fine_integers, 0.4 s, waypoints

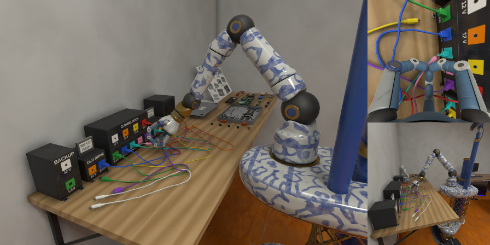R 611 51 58, 61 36 -71, 74 -58 35, 4, tips 0 -11 133, 8 4 132, -9 6 133. Base. Camera 42 841 494, 43 -83 -34, -89 -45 -4
61079,5148,5790,-25120,-14427,-12027,389,0,-1080,13279,757,389,13188,-869,591,13332,0,0,0

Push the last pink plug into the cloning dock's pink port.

61942,3049,5764,-27878,-10976,-12489,174,0,-963,13193,703,424,13137,-755,417,13218,8,-1,0
